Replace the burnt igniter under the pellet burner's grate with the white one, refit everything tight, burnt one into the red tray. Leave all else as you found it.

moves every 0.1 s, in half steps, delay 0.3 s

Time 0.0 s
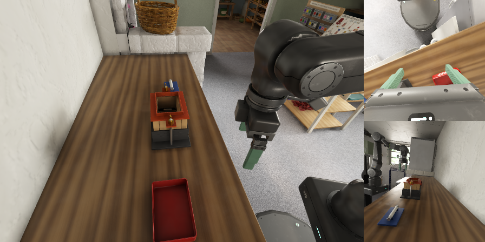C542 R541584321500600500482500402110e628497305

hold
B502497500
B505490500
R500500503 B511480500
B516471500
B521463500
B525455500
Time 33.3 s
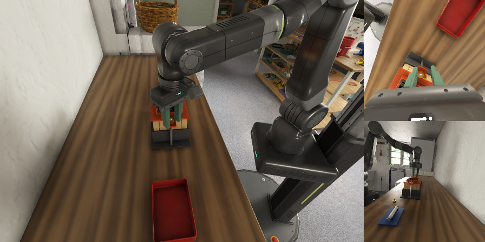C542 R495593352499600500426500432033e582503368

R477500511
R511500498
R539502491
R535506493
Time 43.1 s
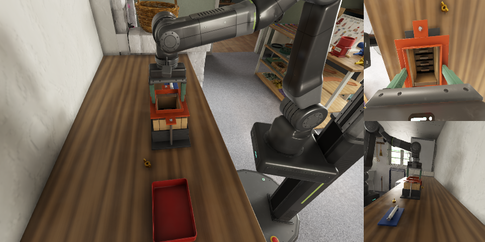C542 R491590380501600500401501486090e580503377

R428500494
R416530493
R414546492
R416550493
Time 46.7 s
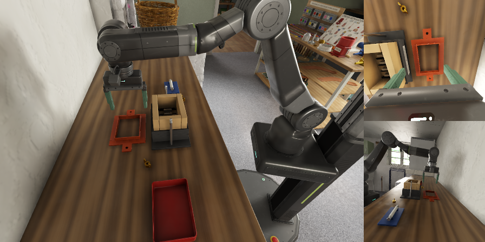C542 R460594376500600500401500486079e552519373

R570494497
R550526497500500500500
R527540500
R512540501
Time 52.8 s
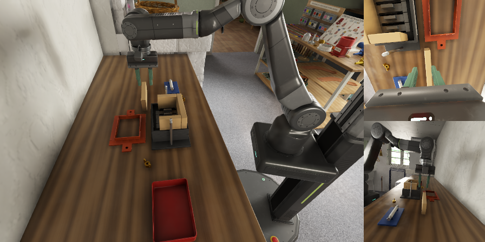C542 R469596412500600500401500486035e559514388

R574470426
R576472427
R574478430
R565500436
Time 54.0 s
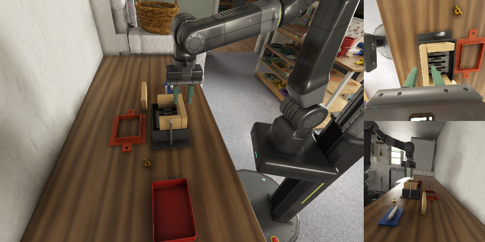C542 R504595378500600500401500487035e589500378

hold
R502502501
R502520501
R502536501
R500538500
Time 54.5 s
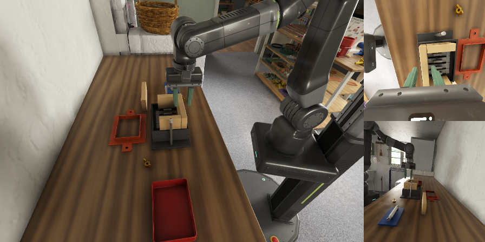C542 R504596378500600500401500487035e589500378

R500530500
R503516500
hold
hold
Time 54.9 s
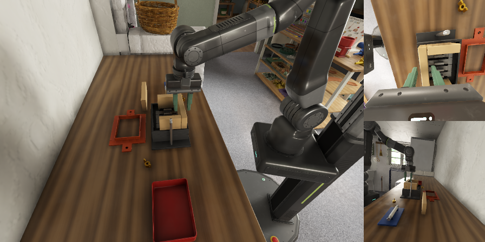C542 R503603378500600500401500487035e585501377

R502498501500500500464
hold
hold
hold
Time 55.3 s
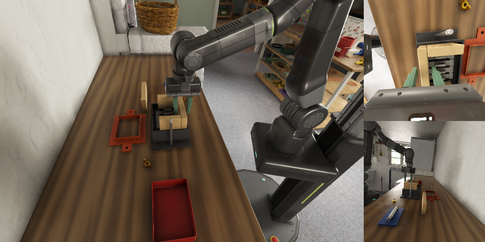C542 R504605378500600500401500487035e585501377

hold
hold
hold
hold
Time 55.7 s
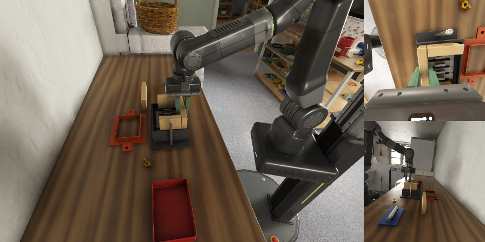C542 R503605378500600500401500487019e585501377

R502476501
R503450500
R508432499
R521432495
R548464488
R572504476
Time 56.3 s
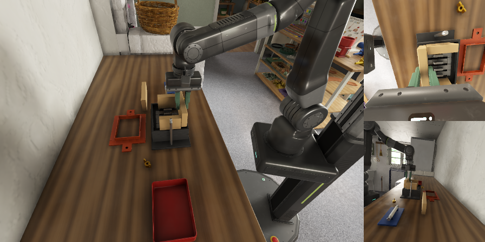C542 R504596378500600500401500487019e589500378

R562530449
R540542422
R524548411
R519548410
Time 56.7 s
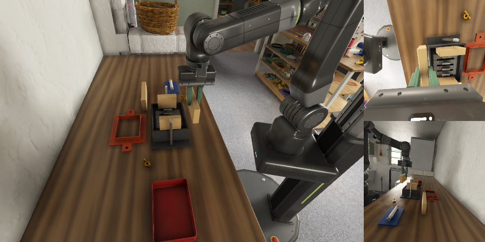C542 R516595372500600500401500487019e600497378

R514548411
R507548416
R502542437
R501536458
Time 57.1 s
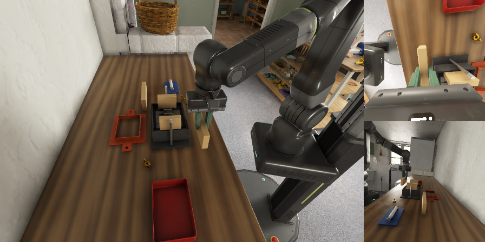C542 R521606352500600500401500487019e597498372

R501526481
R501518496
hold
R500500503
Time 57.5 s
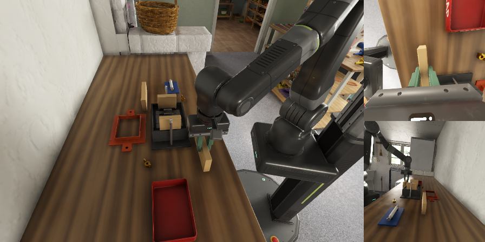C542 R521615341500600500401500487019e591500366

hold
R502498501
R502500501500500500516
hold
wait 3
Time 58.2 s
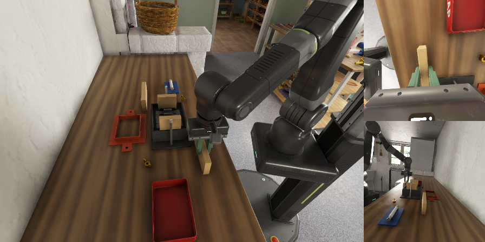C542 R521616341500600500401500487019e590501365

hold
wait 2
R502476501
R499450504500500500508
R490432517
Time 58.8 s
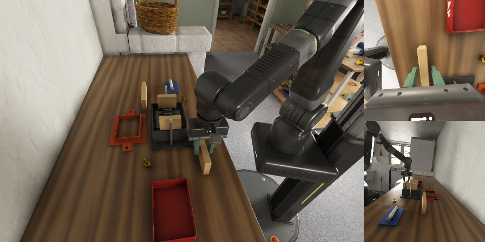C542 R521616341500600500401500487035e590501365

R475426534
R457438555
R445456571
R439472579
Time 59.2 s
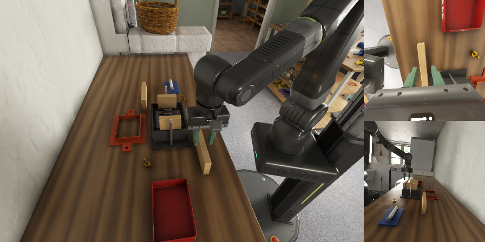C542 R518603345500600500401500487037e595499370

R438478581
R437482583
R439490579
R449520567
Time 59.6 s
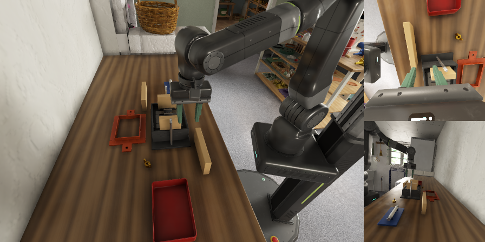C542 R505595361500600500401500487043e589500373

R462546549502498501500
R480554527
R495546511
R500532503
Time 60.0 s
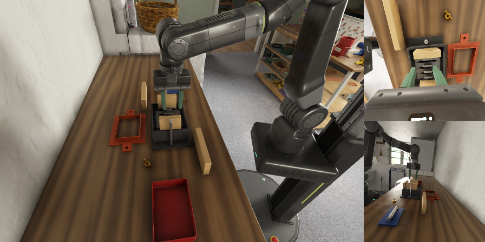C542 R492599376501600500401500486043e578504375

R502520501
R503510500
hold
hold
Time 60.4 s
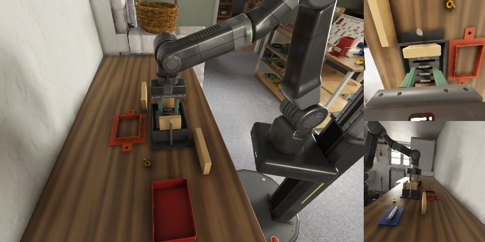C542 R491607377500600500401500486043e574506375

R502498501
R502502501
R502512501499502502500
R504522501
R504522501
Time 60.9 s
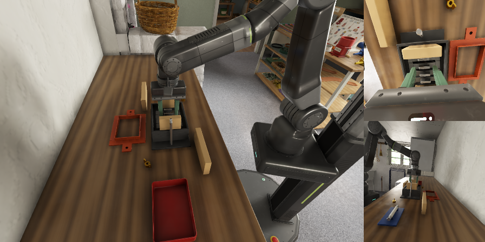C542 R491608377500600500401500486043e573506375

R503518500
R502510501
R502502501
hold
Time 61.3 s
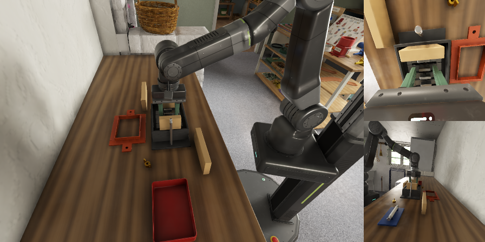C542 R492612377500600500401500487043e572507375

R503498500498500499460
R503498500498500499460
R502498501500500500460
R502498501502500501460
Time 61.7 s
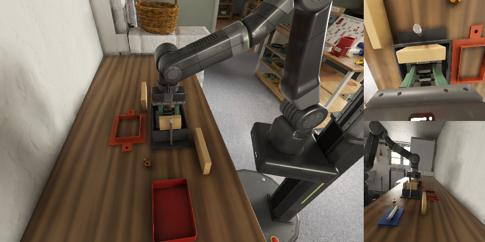C542 R491613377500600500401500487043e571507375

R503498500500500500490
R503498500500500500490
R502498501500500500490
hold
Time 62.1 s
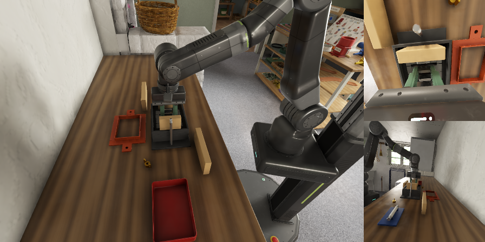C542 R491613377500600500401500487031e571507375

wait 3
R503476502
R504452501
R513428502
R528418506
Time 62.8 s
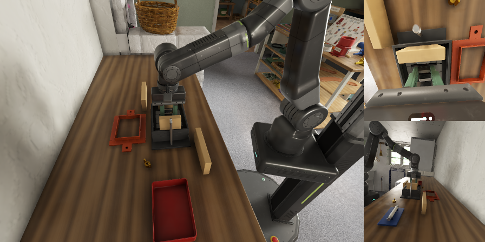C542 R491612377500600499401500487031e572507375

R556436511
R582464513
R594490514
R597512514
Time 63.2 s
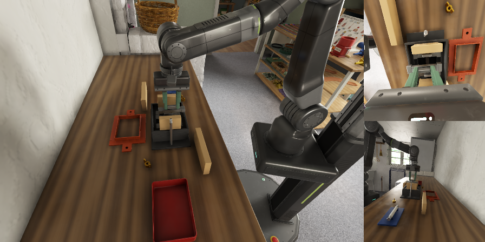C542 R498597379500600500401500487031e583502377

R589538511
R572560506
R545578503
R522584501
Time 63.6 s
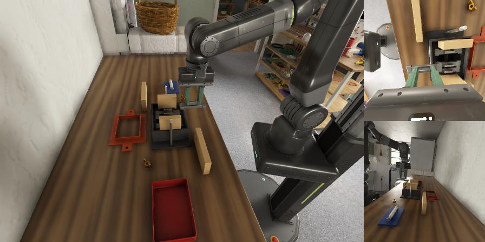C542 R518599382500600499401500487031e600497380

R507570500
R503548500499500502500
R503530500
R502518501
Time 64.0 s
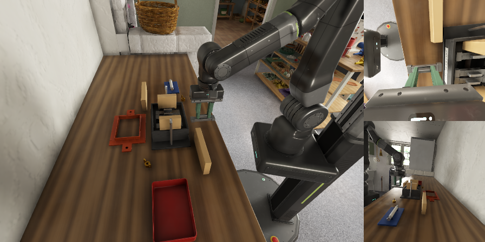C542 R524617382500600499401500487031e595498379

R500508500
hold
hold
R502500501
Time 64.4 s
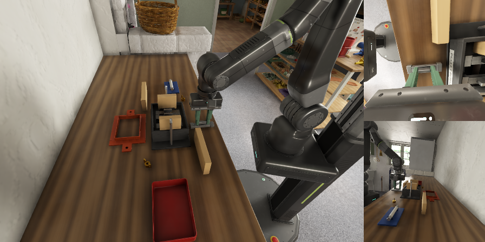C542 R524622382500600499401500487031e591499378

hold
R502500501500500500513
hold
hold
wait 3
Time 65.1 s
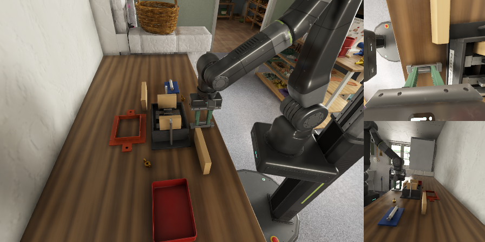C542 R524622382500600499401500487044e591499378

hold
hold
R500500500
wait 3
R500474500
R493448500
R474428501
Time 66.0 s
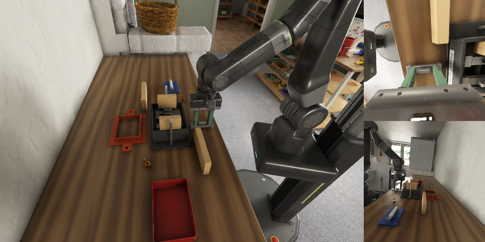C542 R524622382500600499401500487044e591499378

R450422503
R424438506
R405460507
R396478506503500500500
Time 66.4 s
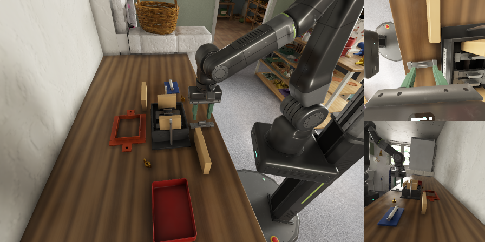C542 R520610382500600499401499487044e596498379

R402492505
R428512504
R458528504
R483528503
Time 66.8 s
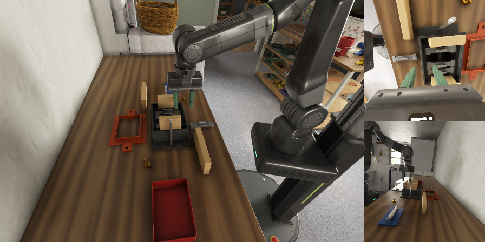C542 R499602383500600500401500487044e580503378

R499520502
R503510500
hold
hold
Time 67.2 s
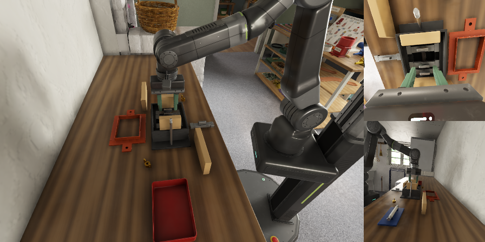C542 R490607384500600500401500487044e573506377

hold
hold
hold
R504496501
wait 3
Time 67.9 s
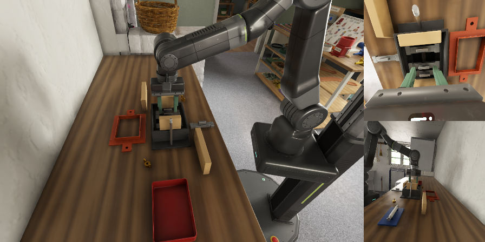C542 R491608383500600500401500487044e573506377

R503512500
R503524500
R502526501
R502520501
